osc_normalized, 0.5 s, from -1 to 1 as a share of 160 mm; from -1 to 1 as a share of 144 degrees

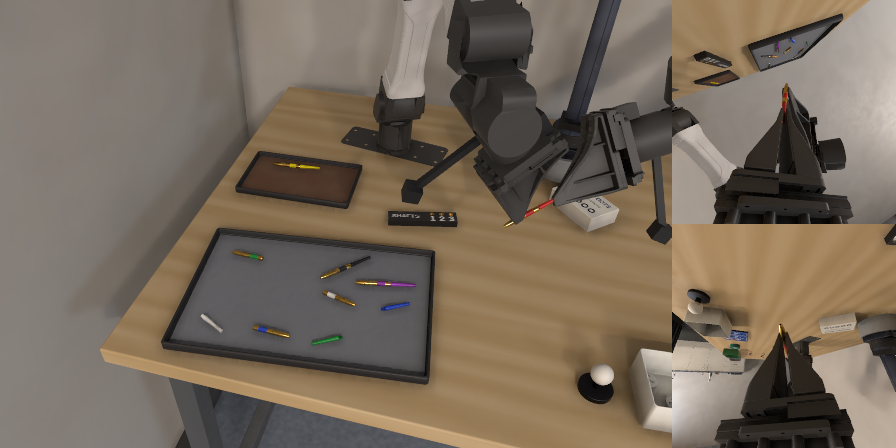R 333 -33 922, -26 53 -81, -80 -59 -14, 5. L 296 17 940, 49 -81 -31, 81 30 50, 4. Camera 958 12 1398, -69 -33 -64, -43 90 0

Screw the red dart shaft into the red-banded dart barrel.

[0.002, -0.004, -0.002, -0.001, -0.001, 0.000, 0.97, 0.020, -0.004, 0.012, 0.219, -0.304, -0.195, 1.00]
